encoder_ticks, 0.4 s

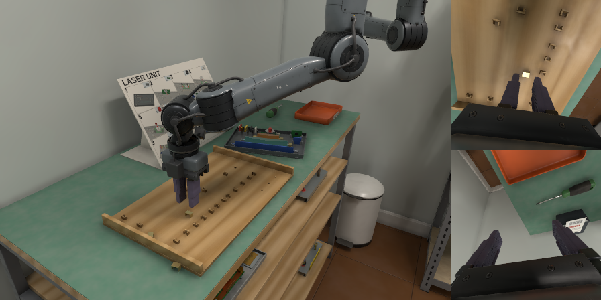R joints -9 -6 41 109 -54 -66 15, 398 -400 203, 48 -1 -88, 1 100 0, 94. L joints -6 0 57 82 -28 -78 70, 226 543 61, 0 -1 -100, -99 -17 1, 26. Torso joints 729. Base. Camera -256 975 499, 58 -69 -44, -76 -64 0
1941,1976,2514,3291,1429,1301,2222,94,1974,2053,2696,2978,1734,1164,2844,26,729,0,0,2048

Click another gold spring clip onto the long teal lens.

1941,1976,2514,3291,1430,1301,2222,94,1970,2057,2686,2970,1742,1174,2846,26,729,0,0,2048
